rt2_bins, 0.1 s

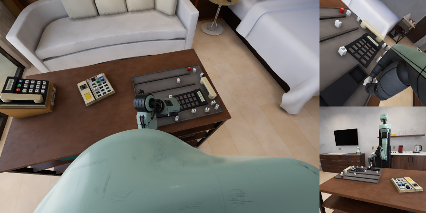R 404 -193 881, 1 -4 -100, 8 -100 4, 2, tips 19 41 148, 21 71 150, 8 53 77, -13 50 69. Base. Head -20 60. Camera 91 -23 1567, 46 -17 -87, -35 -94 0

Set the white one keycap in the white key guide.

0 149 127 133 131 126 145 255 128 128 128 128 128 128 128 128 128 128 128 128 128 128 128 128 128
